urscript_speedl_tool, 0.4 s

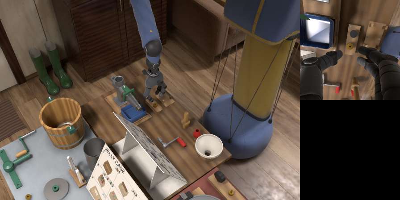R -17 1499 1318, 1 100 0, 75 -1 66, 38, tips 0 -31 177, 15 30 178, -15 29 178. Base. Camera 1621, -2 76 65, 100 3 0

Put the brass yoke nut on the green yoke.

speedl(in_tool([-0.004, 0.002, 0.009, 0.01, 0.00, -0.16]), a=5)
rq_move(191)
set_thumb([0.000, 0.000, 0.000])
set_index([0.000, 0.000, 0.000])
set_middle([0.000, 0.000, 0.000])
set_base([0.000, 0.000, 0.000])
